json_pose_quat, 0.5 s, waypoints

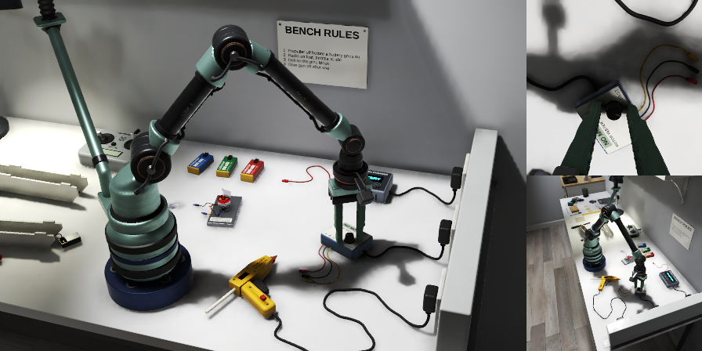R 402 -121 45, 0 0 -100, -96 28 0, 32. Camera -241 -1143 995, 34 76 -55, 90 -44 -5
{"arm": {"position": [0.402, -0.121, 0.045], "rotation": [0.000, -0.599, 0.801, 0.000], "gripper": 0.032}}

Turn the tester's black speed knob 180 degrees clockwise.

{"arm": {"gripper": 0.026}}
